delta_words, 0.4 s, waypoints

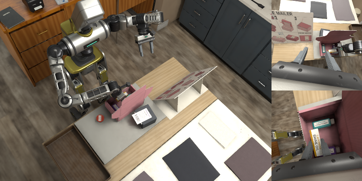R 32 1440 786, 26 94 22, 64 0 -77, 27. L 174 1151 942, 24 82 -52, -91 0 -42, 60. Base. Camera 1546, 8 86 50, 100 -9 0

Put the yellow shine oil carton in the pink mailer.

R right 1 down 60 away 1 tipaway 0 close 10 L right 0 B500500500
